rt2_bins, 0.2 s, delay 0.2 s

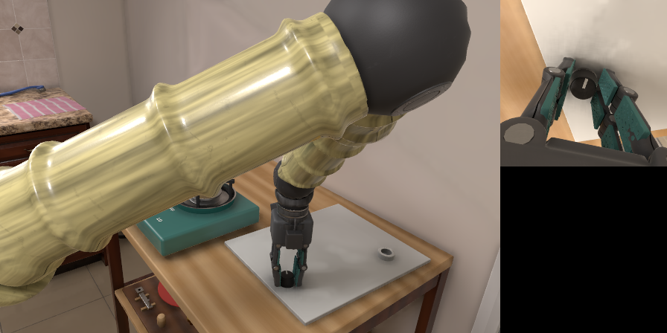R 651 -344 36, -1 -1 -100, 64 -77 0, 33. Camera 19 -689 602, 74 53 -40, 60 -80 3

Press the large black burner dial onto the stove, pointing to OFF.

0 127 137 147 128 128 124 214
